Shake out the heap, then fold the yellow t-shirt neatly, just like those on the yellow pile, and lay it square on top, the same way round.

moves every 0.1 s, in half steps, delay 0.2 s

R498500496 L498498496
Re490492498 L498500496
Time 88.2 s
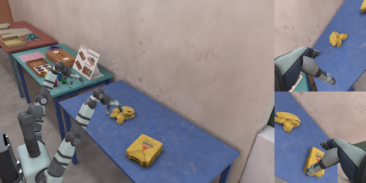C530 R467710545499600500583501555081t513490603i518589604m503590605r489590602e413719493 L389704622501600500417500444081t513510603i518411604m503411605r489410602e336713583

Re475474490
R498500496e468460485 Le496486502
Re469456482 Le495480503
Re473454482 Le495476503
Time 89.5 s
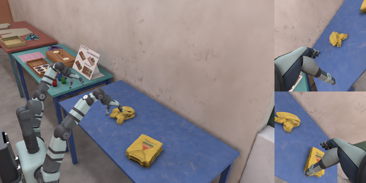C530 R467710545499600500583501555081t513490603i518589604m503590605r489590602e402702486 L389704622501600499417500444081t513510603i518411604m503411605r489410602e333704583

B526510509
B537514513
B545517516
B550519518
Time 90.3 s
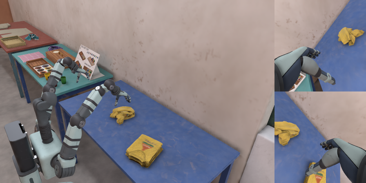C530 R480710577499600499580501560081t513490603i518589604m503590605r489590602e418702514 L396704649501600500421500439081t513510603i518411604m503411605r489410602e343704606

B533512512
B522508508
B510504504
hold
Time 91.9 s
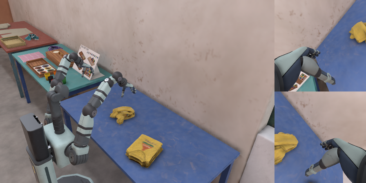C530 R487710603499600499576501565081t513490603i518589604m503590605r489590602e430702536 L401704670501600500424500435081t513510603i518411604m503411605r489410602e350704625

R498472496e500472500 L498472496e503472501
R500466496e503466501 L500464496e504468503
R500460496e504464504 L500456496e504462503
R500452496e506464508 L501450497e503460501
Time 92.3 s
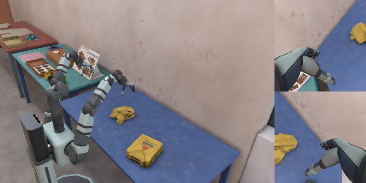C530 R487706603499600499576501565081t513490603i518589604m503590605r489590602e430698536 L400700670501600500424500435081t513510603i518411604m503410605r489410602e350700625

R499448498e508468512 L501448497e503460501
R499452498e506464508 L500454496e503460501
R500458496e504462504 L498456496e503460501
R500458496e504462503 L498456496e503460501
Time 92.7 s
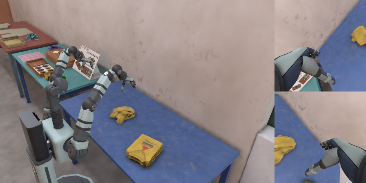C530 R487696603499600500576501565081t513490603i518589604m503590605r489590602e430690537 L401690670501600500424500435081t513510603i518411604m503411605r489410602e350692624

R498458496e504462504 L500456496e504460503
R500460496e501460502 L500460496e504460503
R501460497e503460501 L499460498e504460503
R500460496e503460501 L499458498e504460503
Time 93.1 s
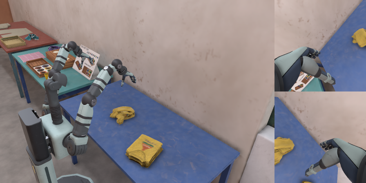C530 R487686603499600499576501565081t513490603i518589604m503590605r489590602e431682537 L400680670501600500424500435081t513510603i518411604m503411605r489410602e350683624

R498458496e504462503 L500456496e503460501
R498458496e504462503 L500458496e503460501
R500460496e504462503 L500460496e504460503
R500458496e504462504 L500458496e504460503
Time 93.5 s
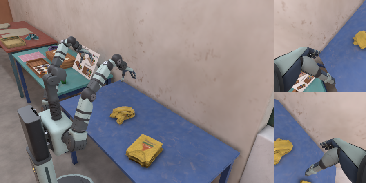C530 R487678603499600499576501565081t513490603i518589604m503590605r489590602e430672537 L400672670501600500424500435081t513510603i518411604m503411605r489410602e350674624

R498458496e504460503 L498458496e504460503
R499458498e504462503 L498456496e504460503
R498458496e504462503 L500456496e504460503
R500460496e503460501 L500460496e504460503
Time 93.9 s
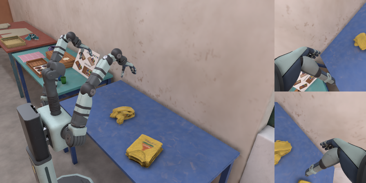C530 R487669603499600499576501565081t513490603i518589604m503590605r489590602e430663537 L400663670501600500424500435081t513510603i518411604m503411605r489410602e350665624

R500460496e503460501 L500460496e503460501
R500458496e504462504 L500456496e503460501
R500456496e504462504 L500456496e504460503
R500458496e504460503 L498458496e504460503
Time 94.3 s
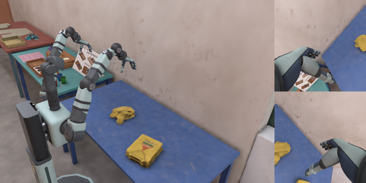C530 R487660603499600499576501565081t513490603i518589604m503590605r489590602e430654537 L400654670501600500424500435081t513510603i518411604m503411605r489410602e350656624

R500458496e504460503 L499458498e504460503
R498458496e504460503 L500456496e503460501
R498458496e502460504 L500456496e503460501
R500460496e502460504 L500458496e504460503
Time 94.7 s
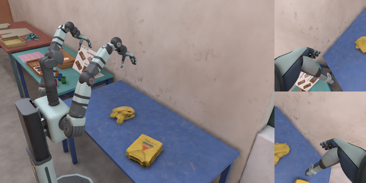C530 R487650603499600499576501565081t513490603i518589604m503590605r489590602e431645537 L400645670501600500424500435081t513510603i518411604m503411605r489410602e350647624

R500458496e504460503 L500456496e504460503
R498458496e504460503 L498458496e504460503
R499462494e499458498 L498464496e502460504
R500472496e496456493 L500472496e502462504
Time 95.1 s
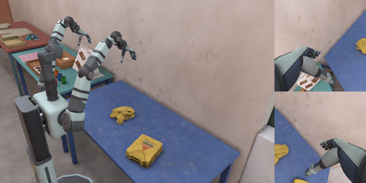C530 R487642603499600499576501565081t513490603i518589604m503590605r489590602e430636537 L401635670501600500424500435081t513510603i518411604m503411605r489410602e350637624

R500480496e498470496 L500478496e504474503
R498488496e501490502
L500496496
R500498496
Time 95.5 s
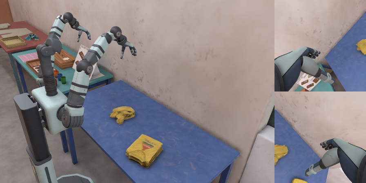C530 R487635603499600499576501565081t513490603i518589604m503590605r489590602e429627536 L400629670501600500424500435081t513510603i518411604m503411605r489410602e350629625

hold
hold
R502504490503500501500t500501500i500499500m500499500r500499500
R504512485504500504500t500504501i500496501m500495500r500495500
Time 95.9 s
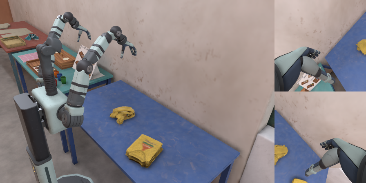C530 R487635603499600499576501565081t513490603i518589604m503590605r489590602e429627536 L401629670501600500424500435081t513510603i518411604m503411605r489410602e350629625

R510524475508500507500t500508501i500493501m500492500r500492500
R512536467511500508500t500508501i500493501m500490500r500490500
R517550453515500512500t500506500i500495500m500495500r500495500
R519562445519500515500t500505500i500496500m500495500r500495500
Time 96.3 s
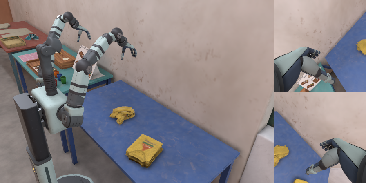C530 R488638601497600503576501565078t513494604i518585605m503585605r490585602e430625530 L400629670501600500424500435081t513510603i518411604m503411605r489410602e350629624

R521570440522500518500t500504500i500496500m500496500
R523574439522500518500t500505500i500498500m500498500r500497500 L500498496
R523576439522500518500t500516500i500492501m500496500e566528395
R522576442522500518500t500501500i500499500m500499500e576546397
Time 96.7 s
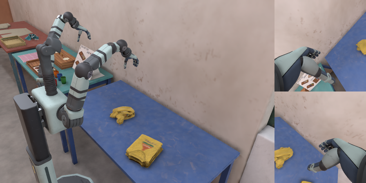C530 R492651591486598516576501565064t513501604i518578605m503577605r490577602e435622510 L401629670501600500424500435081t513510603i518411604m503410605r489410602e350629625

R521576440523502520500t500496500e576560401
R523576439522502520500e568572408
R521576440522500518500e561582413
R521576440522500518500e554594417
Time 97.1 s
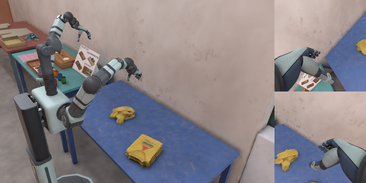C530 R496668579473591532577500564056t513506605i518575606m503575605r490576602e450631486 L401629670501600500424500435081t513510603i518411604m503411605r489410602e350629625

R521576440522500518500e546604423
R522576442521500519500e537612432
R519574445521500519500e531620442
R519570448520500517500e523622453
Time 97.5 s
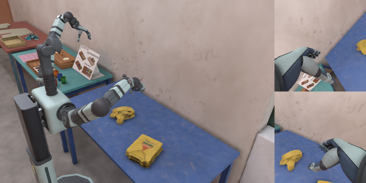C530 R501684566462579547577499564060t513503605i518576606m503575605r490576602e462651467 L401629669501600500424500435081t513510603i518411604m503411605r489410602e350629625

R515558454516500514500e512602465
R510546466512500510500e504578478
R504530478508500507500
R502516486504500504500
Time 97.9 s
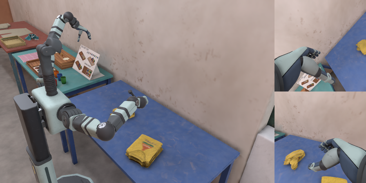C530 R505699556452566558577500564060t513503605i518576606m503575605r490576602e466676457 L401629669501600500424500435081t513510603i518411604m503411605r489410602e350629625

R499506494503500501500
hold
hold
hold
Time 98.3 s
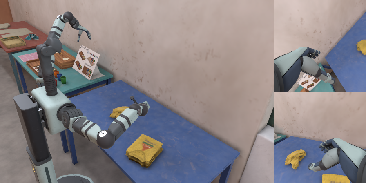C530 R506703552450562561577500564060t513503605i518576606m503575605r490576602e466684454 L401629669501600500424500435081t513510603i518411604m503411605r489410602e350629625

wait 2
R495496498
R493494499
hold
R497498499
hold
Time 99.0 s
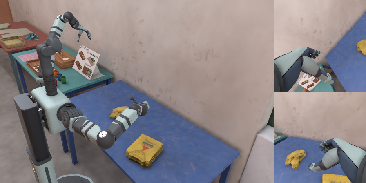C530 R506703552450562561577500564060t513503605i518576606m503575605r490576602e466685454 L401629669501600500424500435081t513510603i518411604m503411605r489410602e350629625

hold
L504502498497502499500
L521510492492504497500
L544522485487508496500
L571534477479510493500
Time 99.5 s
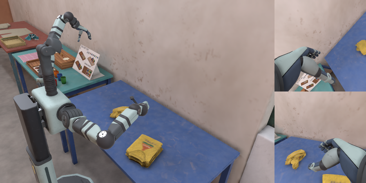C530 R506703552450562561577500564060t513503605i518576606m503575605r490576602e466685454 L402629669501600498424500436081t513510603i518411604m503411605r489410602e350629625

L596548467469512491500e534508505
L614560460461514489500e540510504
L628572451457512486500e548516507
L640588445453508486500e555524508
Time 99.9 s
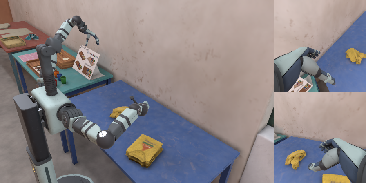C530 R506703552450562561577500564060t513503605i518576606m503575605r490576602e466684454 L420637663505598479418492443081t513510603i518411604m503410605r489410602e356631626

L648606439448504486500e563530509
L650626433449498488500e566534507
L647648428451490491500e568538506
L634670424457484495500e569546503
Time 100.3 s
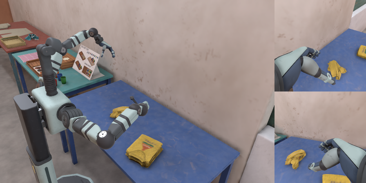C530 R506703552450562561577500564060t513503605i518576606m503575605r490576602e466685454 L452657649512583445414481452081t513510603i518411604m503410605r489410602e367635627

L613692418465478497500e568550502
L586704418477474503500e565554501
L555700423492474506500e555552499
L522682433509478509500e547548499
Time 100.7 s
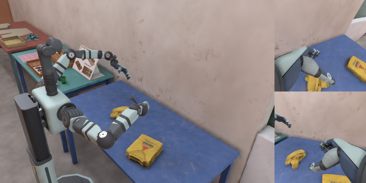C530 R506703552450562561577500564060t513503605i518576606m503575605r490576602e466685454 L480695632521563425420468450081t513510603i518411604m503410605r489410602e381645628

L496658444523486511500e538544499
L477630455532492511500e529538499
L465606466539498511500e524532499
L457584477542504512500e520528499
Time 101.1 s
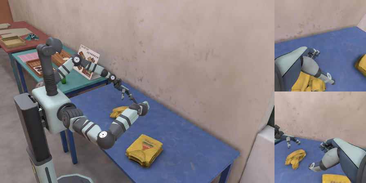C530 R506703552450562561577500564060t513503605i518576606m503575605r490576602e466685454 L485733619526571434430467437081t513510603i518411604m503410605r489410602e391655628

L454564485545510513500e516526501
L453548490545514513500e513522500
R496498500 L453532497544516511500e511518499
L456522497539518511500e509516500
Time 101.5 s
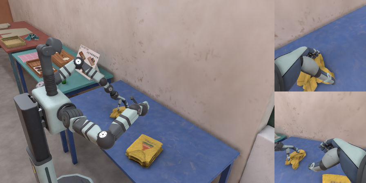C530 R506703552450562561577500564060t513503605i518576606m503575605r490576602e466685454 L476751615516590459429482432081t513510603i518411604m503410605r489410602e395660628

L462512499537518511500e509516500
L467506501532516511500e509514500
L471502501527514509500e506512499
L479500502521512505500e504510500
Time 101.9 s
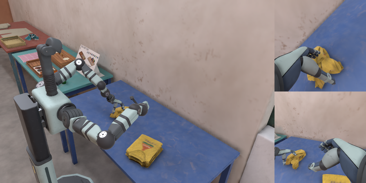C530 R506703552450562561577500564060t513503605i518576606m503575605r490576602e466685454 L467755615505599486421495438081t513510603i518411604m503410605r489410602e396664629

L485498501513508504500e504506498
L492498502508504503500e504502498
L496498500
hold
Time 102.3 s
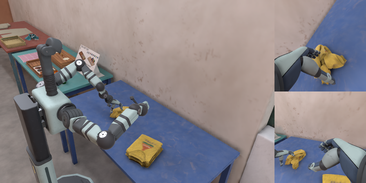C530 R506703552450562561577500564060t513503605i518576606m503575605r490576602e466685454 L463756616500600499417500444081t513510603i518411604m503410605r489410602e397665629

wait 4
L496498500
hold
L496498500
hold
hold
Lt500498501i500502501m500502500r500502500
L496502500t500495501i500505501m500506500r500506500
L496504500t500492501i500508501m500509500r500509500
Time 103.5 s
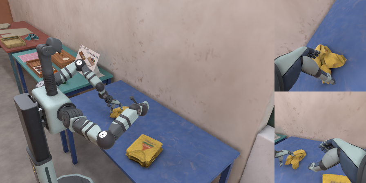C530 R506703552450562561577500564060t513503605i518576606m503575605r490576602e466685454 L463755616500600500417500444081t513510603i518411604m503411605r489410602e397665629

L497508499t500490500i500510500m500510500r500510500
L498510501t500490500i500510500m500510500r500510500
L498514501t500489500i500510500m500510500r500510500
L497516499t500495500i500502500m500502500r500505500
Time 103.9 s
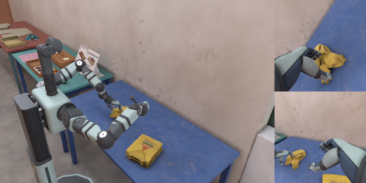C530 R506703552450562561577500564060t513503605i518576606m503575605r490576602e466684454 L463757616500600500417500444066t513500604i518422605m503421605r490421602e397666629

L497518499t501481499i500510500m500505500r500505500
L496520502t500498500i500502500m500502500r500502500
L496524502t500495500i500503500m500503500r500502500
L497528499t499505500i500499500m500502500r500501500
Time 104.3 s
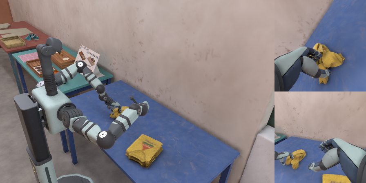C530 R506703552450562561577500564060t513503605i518576606m503575605r490576602e466684454 L463761616500600500417500444043t513486604i518432606m503428605r490429602e398668629

L497530499
L497532499
L498530501499500498500
L496528502
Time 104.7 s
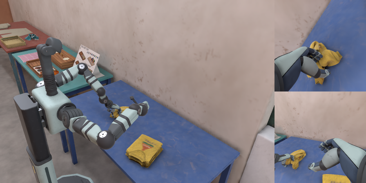C530 R506703552450562561577500564060t513503605i518576606m503575605r490576602e466684454 L463767616499600500417500444045t512489604i518432606m504431605r490430602e400672629

L496526500
L497524499
L498520501
L497516499
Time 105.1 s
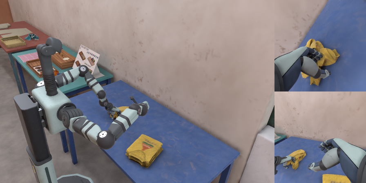C530 R506703552450562561577500564060t513503605i518576606m503575605r490576602e466685454 L463774616500600500417500444046t512490604i518432606m504431605r490430602e401677629

L497514499
L498512501
L496510502
hold
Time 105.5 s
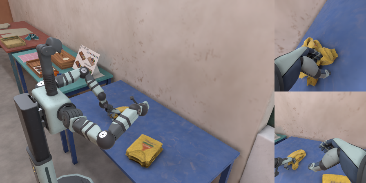C530 R506703552450562561577500564060t513503605i518576606m503575605r490576602e466685454 L463777616500600500417500444046t512490604i518432606m504431605r490431602e402679628

L497504499m500501500
Lr500501500
hold
hold
hold
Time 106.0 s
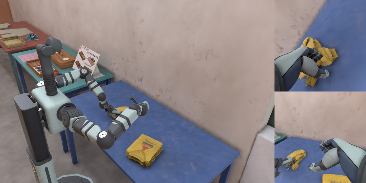C530 R506703552450562561577500564060t513503605i518576606m503575605r490576602e466684454 L463778616501600500417501444045t512490604i517432605m504432605r490431602e403680628

Lt500496500i500503500m500504500r500503500
Lt500495500i500505500m500505500r500505500
Lt500495500i500505500m500505500r500505500
Lt500496500i500505500m500505500r500505500
Lt500496500i500505500m500505500r500505500
Lt500496500i500506500m500505500r500505500
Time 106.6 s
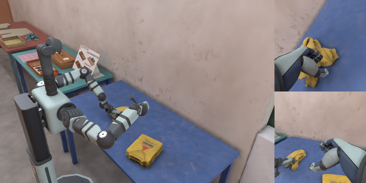C530 R506703552450562561577500564060t513503605i518576606m503575605r490576602e466684454 L463778616501600500417501444036t512485604i517436605m504436605r490436602e403681628

Lt500496500i500506500m500505500r500505500
Lt500496500i500506500m500505500r500505500
Lt500496500i500506500m500505500r500505500
Lt500496500i500507500m500505500r500505500
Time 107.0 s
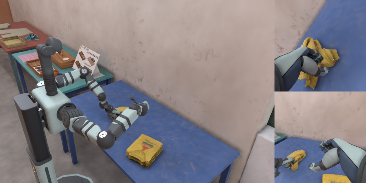C530 R506703552450562561577500564060t513503605i518576606m503575605r490576602e466684454 L463778616501600500417501444026t513481604i517442606m504442605r490442602e403681628

Lt500496500i500507500m500505500r500505500
Lt500496500i500507499m500505500r500505500
Lt500495500i500508499m500505500r500505500
Lt500495500i500507500m500505500r500505500
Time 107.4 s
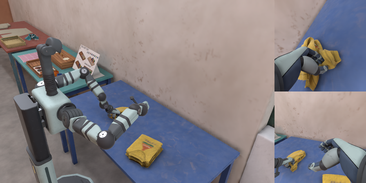C530 R506703552450562561577500564060t513503605i518576606m503575605r490576602e466684454 L463778616501600500417501444015t513476605i517449606m504448605r490448602e403680628

L496502500t500495500i500506500m500505500r500505500
Lt500495500i500507499m500506500r500505500
Lt500495500i500507498m500506500r500505500
Lt500494499m500506499r500506500
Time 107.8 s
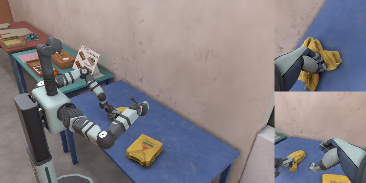C530 R506703552450562561577500564060t513503605i518576606m503575605r490576602e466684454 L463778617500600500417500444003t513470605i517456606m504454606r490454602e403681628

Lt500493499m500506499r500506500
Lt500494499i500503499m500501499
Lt502480492i499512495m500505497r500502499
Lt504465481i497521489m501510494
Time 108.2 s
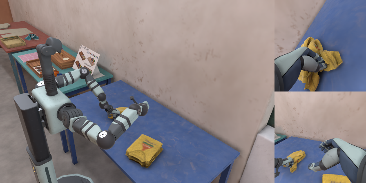C530 R506703552450562561577500564060t513503605i518576606m503575605r490576602e466684454 L463778617500600500417500444000t513469606i518458606m503459606r490461603e403681628

Lt506457472i494525485m502514492
Lt506459472i493523486
Li495525485
Lt507459473
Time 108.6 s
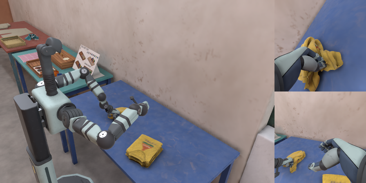C530 R506703552450562561577500564060t513503605i518576606m503575605r490576602e466684454 L463779616500600500417500444000t512466605i519459605m503461605r490462602e403681628

hold
Li496526484
hold
L498496501
L498492501
L496484502
L496474500
L496462502e488480508
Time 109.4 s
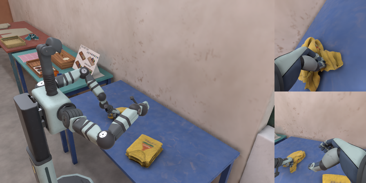C530 R506703552450562561577500564060t513503605i518576606m503575605r490576602e466684454 L463778616500600500417500444000t512466605i518459605m503461605r490462602e403680628

L495454503
L495452503
L495450503
L496450502
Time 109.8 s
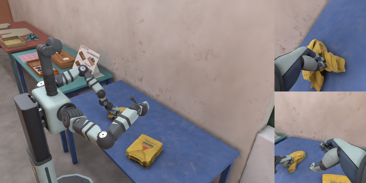C530 R506703552450562561577500564060t513503605i518576606m503575605r490576602e466685454 L463771617500600500417500444000t512466605i518459605m503461605r490462602e400675630

L494452501
L495454503
L496460502
L496468502
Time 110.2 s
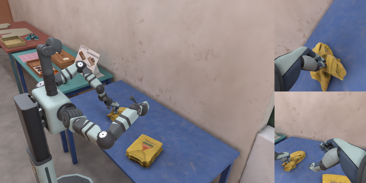C530 R506703552450562561577500564060t513503605i518576606m503575605r490576602e466685454 L462760617500600500417500444000t512466605i518459605m503461605r490462602e397668630

L496478500
L496488500
hold
L498498501
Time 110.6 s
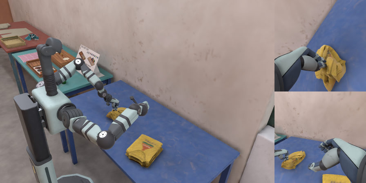C530 R506703552450562561577500564060t513503605i518576606m503575605r490576602e466685454 L462753617500600500417500444000t512466605i518459605m503461605r490462602e395663630

hold
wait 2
L496494500
L496490502
L496480504501500497500
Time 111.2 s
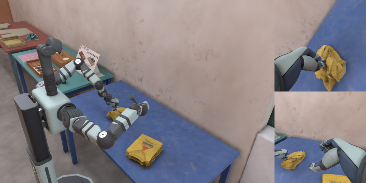C530 R506703552450562561577500564060t513503605i518576606m503575605r490576602e466685454 L462753617500600500417500444000t512466605i518459605m503461605r490462602e395663630

L494472505
L494464505503498496500
L493454508
L492444511503498496500
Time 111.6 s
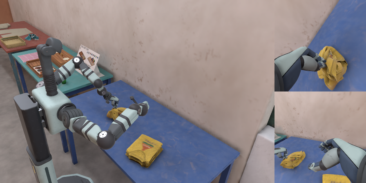C530 R506703552450562561577500564060t513503605i518576606m503575605r490576602e466685454 L461748618501600500417501444000t512466605i518459605m503461605r490462602e393660630

L491436513504498496500e473470505
L491430513504498496500
L489426514504498496500
L489424514504498494500
